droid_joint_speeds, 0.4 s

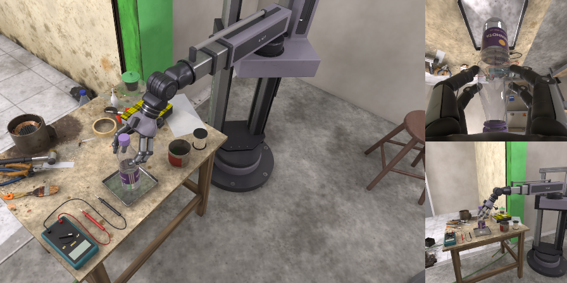R joints 49 50 72 0 -52 -90, 547 -567 156, 41 -47 -78, 75 66 0, 51, tips 18 -36 146, 18 31 146, -18 31 146, -18 -35 146. Torso joints 618. Camera 1209 -472 942, -66 17 -73, 15 98 9

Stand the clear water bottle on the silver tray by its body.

[0.00, -0.001, -0.002, 0.00, 0.00, 0.00, 0.59, 0.000, -0.019, 0.002, 0.000, 0.039, 0.008, 0.000, 0.039, 0.008, 0.000, -0.048, 0.009, 0.001]
